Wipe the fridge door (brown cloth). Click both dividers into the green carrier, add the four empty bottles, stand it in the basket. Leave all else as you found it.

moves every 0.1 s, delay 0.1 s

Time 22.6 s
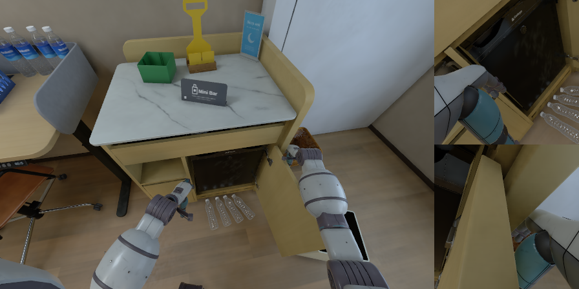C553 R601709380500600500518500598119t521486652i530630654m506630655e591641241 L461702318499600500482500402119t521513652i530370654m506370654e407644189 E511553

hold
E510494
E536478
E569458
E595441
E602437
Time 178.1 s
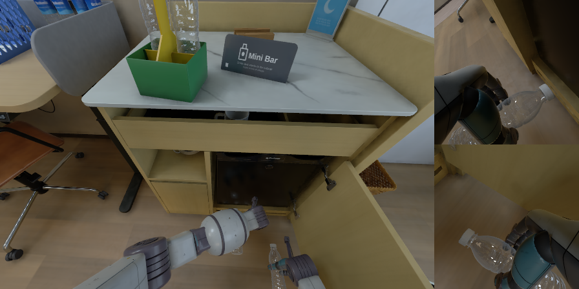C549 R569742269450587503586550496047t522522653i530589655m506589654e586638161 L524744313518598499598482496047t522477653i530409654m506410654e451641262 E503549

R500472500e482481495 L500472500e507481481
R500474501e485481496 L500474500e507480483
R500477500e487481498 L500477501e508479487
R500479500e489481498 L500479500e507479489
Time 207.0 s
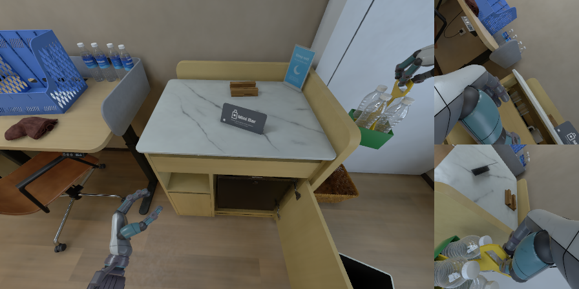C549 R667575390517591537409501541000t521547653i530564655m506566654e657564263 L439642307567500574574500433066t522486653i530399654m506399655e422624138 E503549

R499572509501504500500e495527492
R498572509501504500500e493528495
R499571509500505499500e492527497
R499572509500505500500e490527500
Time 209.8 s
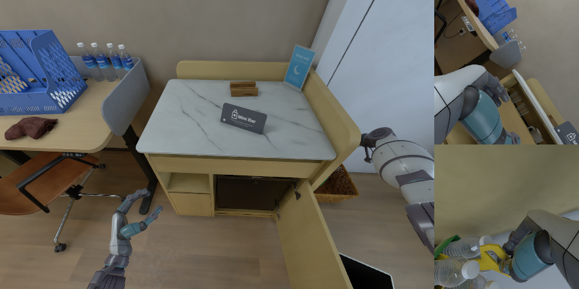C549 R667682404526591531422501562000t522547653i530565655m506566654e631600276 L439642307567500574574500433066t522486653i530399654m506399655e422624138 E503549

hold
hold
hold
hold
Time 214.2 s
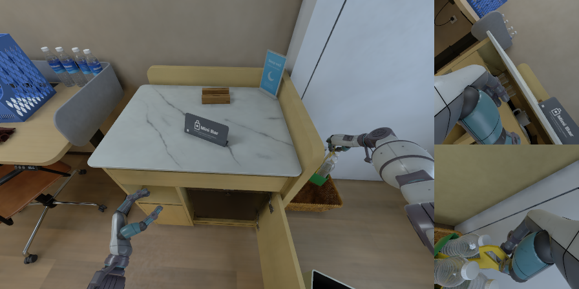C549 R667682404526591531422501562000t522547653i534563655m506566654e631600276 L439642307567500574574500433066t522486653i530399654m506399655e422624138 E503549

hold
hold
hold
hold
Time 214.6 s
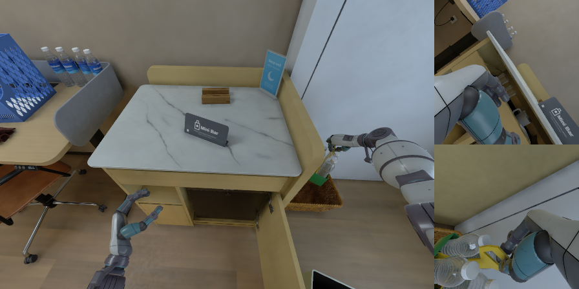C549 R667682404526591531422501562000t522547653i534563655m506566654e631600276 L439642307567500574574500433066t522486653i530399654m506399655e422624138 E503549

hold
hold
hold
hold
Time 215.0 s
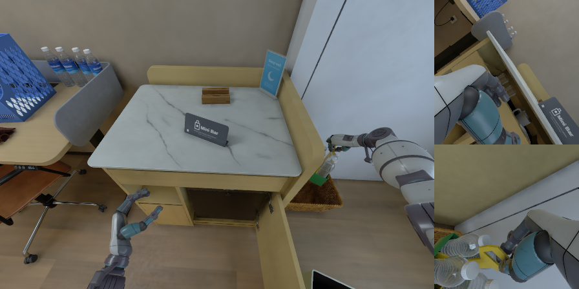C549 R667682404526591531422501562000t522547653i534563655m506566654e631600276 L439642307567500574574500433066t522486653i530399654m506399655e422624138 E503549

R499501499 L500502499
R499506499e499510499 L500506499e497503500
R499512498t505529488i495479490m501491496e498518499 L500512499e495507500
R499518498499500500500e499524498 L499516499499500500500e494512500
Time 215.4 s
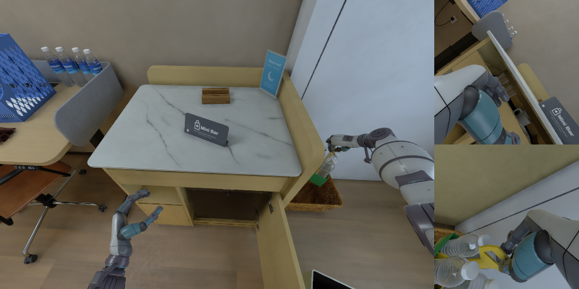C549 R667682403526591531422501562000t522547653i534563655m506566654e631601276 L440642306567500574574500433066t522486653i530399654m506399655e422624138 E503549

R500518500e501526498 L499518500e496515500
R500522500i499479490e500529499 L500523499e497518501
R500524500e498529500 L500526500e497520502
R500525500e497528501 L500527500e498519502
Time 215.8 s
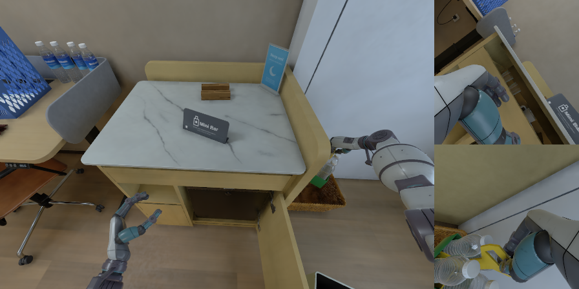C549 R667683400526592530422502562000t521547653i529564655m506566654e630603272 L439642303567501574574499433066t522486653i530399654m506399655e420622135 E503549

R500523500e499526500 L500524500e498519502
R500520500e501525498 L500521500e498518501
R500519499e501525498 L500520500e498518501
R500518500e501524498 L500520500e498517501
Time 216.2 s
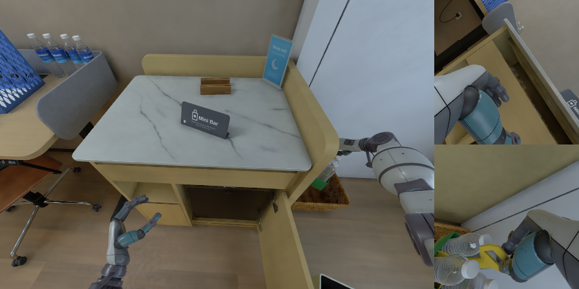C549 R667684397526592530422502562000t522547653i532564655m506566654e629604270 L439643301567501574574499433066t522486653i530399654m506399655e419620133 E503549

R500520500e500523500 L500522500e498517501
R500518500e501522499 L500519500e498517501
R500519500e500523499 L500520500e498517501
R500519501e501523499 L500520500e498517501
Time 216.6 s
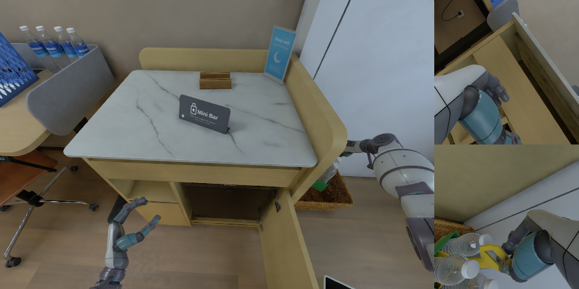C549 R667684395526592530422502562000t522547653i532564655m506566654e629605268 L439643299567501574574499433066t522486653i530399654m506399655e418618132 E503549

R500520500e500524499 L500521500e498518501
R500520501e500524499 L500522500e498518501
R500520500e501525499 L499522500e498518501
R499522500e501525499 L499523500e498518501
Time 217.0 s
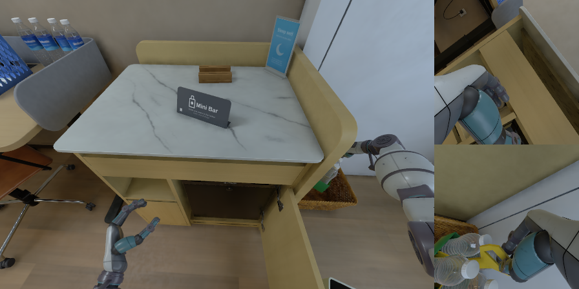C549 R667683394526592530422502562000t522547653i532564655m506566654e629606266 L439642297567501574574499433066t522486653i530399654m506399655e417616130 E503549

R500521500e501525498 L500522500e498518501
R500521500e501526499 L500523500e498518502
R500521500e501526499 L500523500e498518502
R499520500e501526498 L500521500e498518502
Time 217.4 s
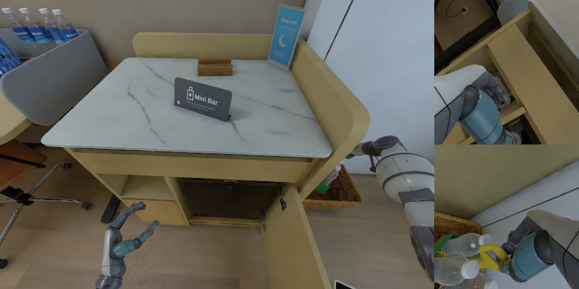C549 R667683391526592530422502562000t522547653i532564655m506566654e629607263 L439642294567501574574499433066t522486653i530399654m506399655e417614128 E503549

R500520500e502526498 L500521500e498517502
R500521500e502526498 L500522500e497518502
R500522500e502527498 L500523500e497518502
R500521500e502528498 L500522500e497518502
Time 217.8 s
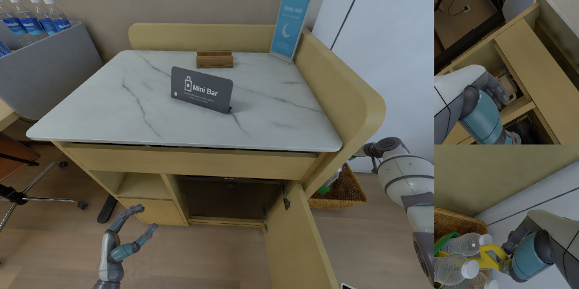C549 R667682389526592530422502562000t522547653i532564655m506566654e629608260 L439641292567501574574499433066t522486653i530399654m506399655e416612126 E503549

R500520500e502528497 L500522500e496518502
R500520500e502528497 L500522500e496518502
R500519501e503528497 L499522500e496518503
R500516501e504528496 L499519500501500500500e496517502
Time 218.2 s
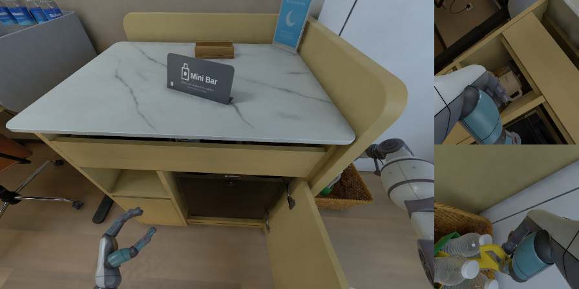C549 R666681385526592530422502562000t522547653i532564655m506566654e630609256 L439640289567501574574499433066t522486653i530399654m506399655e414609124 E503549

R500512501501500500500e505526495 L500515500e496515501
R500507500e503519497 L500509500e496510501
Re500510499 L500505500e495505501
R500499500 L500502500e496501501
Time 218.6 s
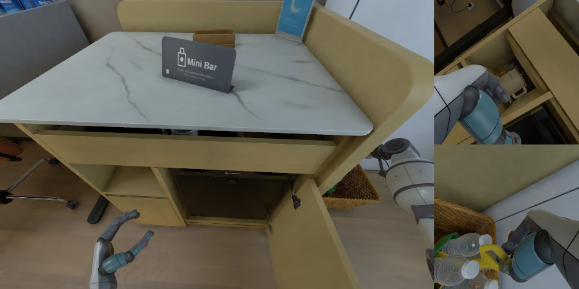C549 R666677382526591531422501563000t522547653i532564655m506566654e631609251 L438636285568500574574500433066t522486653i530399654m506399655e412605121 E503549

Ri497478490m501491495
hold
hold
Ri500480490
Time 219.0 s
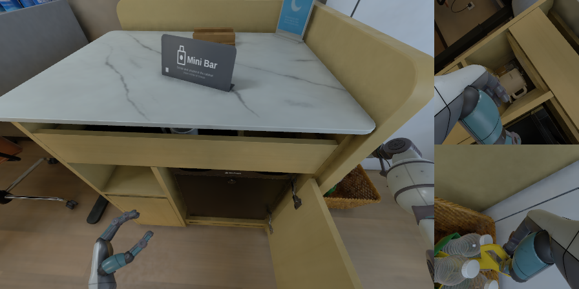C549 R666676382526591531422501563000t521547653i528564655m507566654e631609251 L439636285568500574574500432066t522486653i530399654m506399655e411604121 E503549

hold
hold
R502518503i497478490
R504536506501500500500
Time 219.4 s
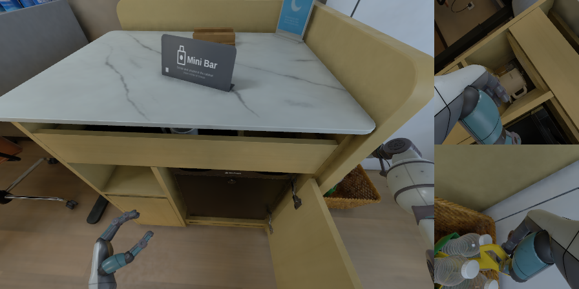C549 R666676382526591531422501563000t522547653i533563654m507566654e631609251 L439636285568500574574500432066t522486653i530399654m506399655e411604121 E503549

R503543506
R502535503501500499500t507529488i500480491
R501527501
R500524499
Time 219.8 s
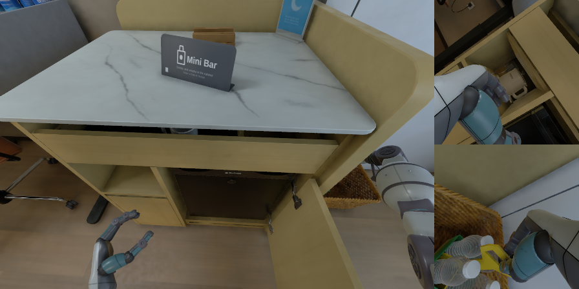C549 R668690384526591532422500562000t521547653i527565655m507565654e625609259 L439636285567500574574500433066t522486653i530399654m506399655e411604121 E503549

R500515500i504481492m500493497
hold
R500499500
Rt505529488i497477489m500492496
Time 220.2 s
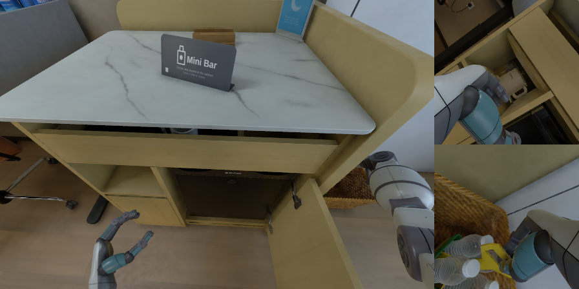C549 R667697385526591533422500562000t522547653i532565655m507566654e623609263 L439636285567500574574500433066t522486653i530399654m506399655e411604121 E503549

hold
hold
Ri499479490m500491495
R501498499
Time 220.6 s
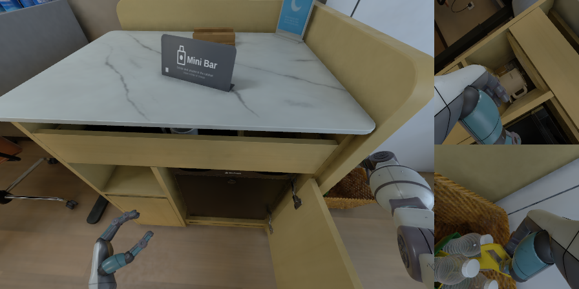C549 R668697384527591532422501562000t521547653i528565655m507566654e623609263 L439636285568500574574500432066t522486653i530399654m506399655e411605121 E503549

hold
hold
hold
Ri497478489
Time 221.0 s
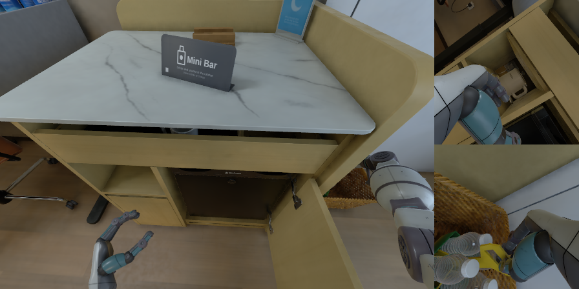C549 R668697384527591532422501562000t522547653i532564655m506566654e623609263 L439636285568500574574500432066t522486653i530399654m506399655e411605121 E503549

hold
R500501499
R500503499i500479491
R500505500
